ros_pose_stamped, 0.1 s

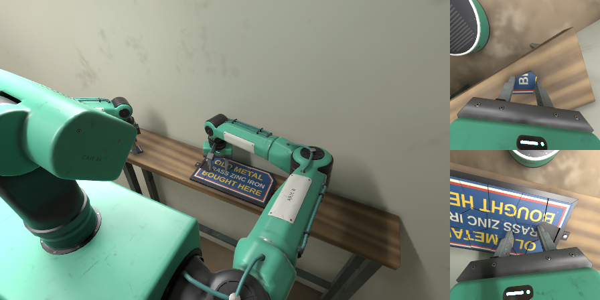R 607 45 30, -1 -1 -100, -37 93 -1, 53. L 557 443 21, -1 0 -100, 66 75 -1, 44. Base. Camera -25 -283 780, 67 32 -68, 43 -90 0
right_pose: {position: {x: 0.6067, y: 0.0452, z: 0.0305}, orientation: {x: 0.188, y: -0.982, z: 0.004, w: 0.005}}
right_gripper: {position: 0.0534}
left_pose: {position: {x: 0.5567, y: 0.4431, z: 0.0211}, orientation: {x: -0.354, y: -0.935, z: 0.002, w: 0.002}}
left_gripper: {position: 0.0435}
base: {forward: 0.0000, left: 0.0000, turn_left: 0.000}

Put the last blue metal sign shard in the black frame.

right_pose: {position: {x: 0.6040, y: 0.0383, z: 0.0443}, orientation: {x: 0.184, y: -0.983, z: 0.004, w: 0.006}}
left_pose: {position: {x: 0.5568, y: 0.4411, z: 0.0365}, orientation: {x: -0.345, y: -0.938, z: 0.001, w: -0.002}}
left_gripper: {position: 0.0371}
base: {forward: 0.0001, left: 0.0000, turn_left: 0.000}
